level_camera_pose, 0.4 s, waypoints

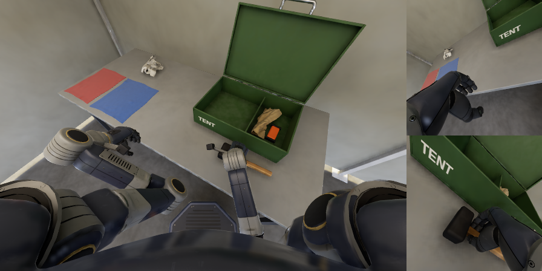R 145 625 285, 1 100 2, 46 -2 89, 16, tips 16 35 124, 20 66 125, 4 66 125, -13 66 122, -28 63 110. L -283 489 262, 0 100 0, -15 0 -99, 43, tips 15 -18 124, 21 -76 125, 4 -76 125, -13 -77 121, -28 -79 110. Base. Head 0 57. Camera 648, 0 84 54, 100 0 0
R536656321501600502546498589016t500500500i500500500m500500500r500500500l500500500 L429622315500600500485500401043t500500500i500500500m500500500r500500500l500500500 B500500500 E500500

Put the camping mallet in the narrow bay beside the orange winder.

R536653321501600502546498589001t504531484i500481494m500490497r501494498 Lt500499500l500501500 E501500
